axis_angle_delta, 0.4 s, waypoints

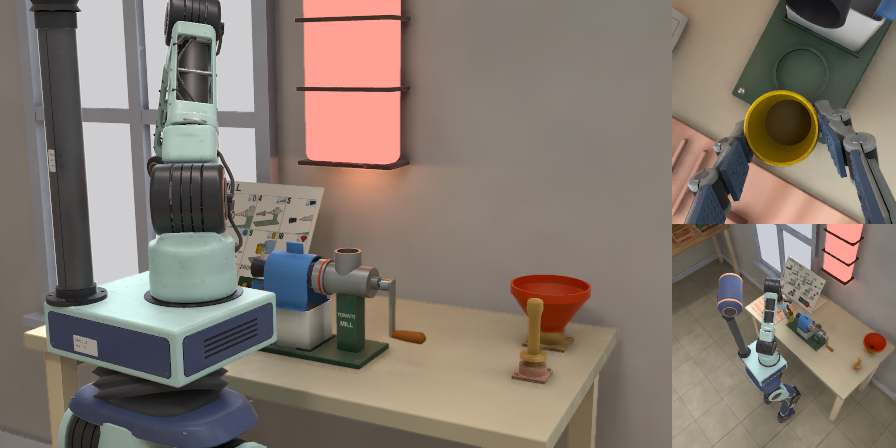R 407 276 96, 25 -23 -94, -68 -73 0, 56. Base. Camera -876 -852 573, 82 54 -20, 55 -84 -1

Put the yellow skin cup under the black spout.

position: 1.8 -4.9 -0.9; rotation: 0.02 0.03 -1.00 2.3; gripper: 5.2
base: 0.0 0.0 0.0
